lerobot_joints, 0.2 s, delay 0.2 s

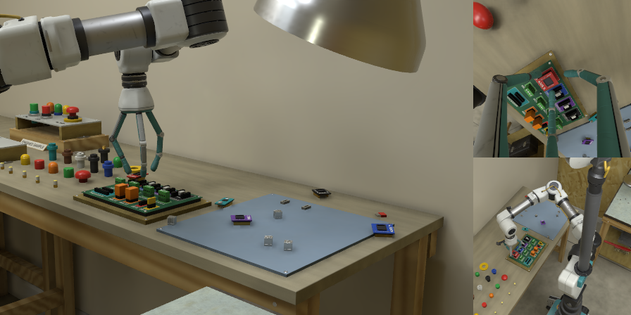R joints 110 32 -109 102 -83 79 -52, 503 -66 49, 3 -5 -100, 49 -87 6, 53, tips 0 -32 200, 30 18 199, -26 15 200. Torso joints 282. Base. Camera -448 -1244 418, 72 66 -22, 67 -74 2
{"j1.pos": 109.8, "j2.pos": 31.8, "j3.pos": -108.7, "j4.pos": 101.6, "j5.pos": -83.3, "j6.pos": 79.2, "j7.pos": -52.2, "grip.pos": 30, "thumb_x.pos": 0.0, "thumb_y.pos": -32.3, "thumb_z.pos": 200.2, "index_x.pos": 30.3, "index_y.pos": 18.3, "index_z.pos": 199.2, "middle_x.pos": -26.5, "middle_y.pos": 14.8, "middle_z.pos": 199.9, "t1.pos": 282.0, "forward.pos": 0.0, "left.pos": 0.0, "turn_left.pos": 0.0}

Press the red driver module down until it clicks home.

{"j1.pos": 110.1, "j2.pos": 34.3, "j3.pos": -107.7, "j4.pos": 102.9, "j5.pos": -80.6, "j6.pos": 78.6, "j7.pos": -54.3, "grip.pos": 29, "thumb_x.pos": 0.0, "thumb_y.pos": -32.1, "thumb_z.pos": 199.2, "index_x.pos": 28.0, "index_y.pos": 16.7, "index_z.pos": 199.2, "middle_x.pos": -27.7, "middle_y.pos": 15.2, "middle_z.pos": 199.8, "t1.pos": 279.9, "forward.pos": 0.0, "left.pos": 0.0, "turn_left.pos": 0.0}
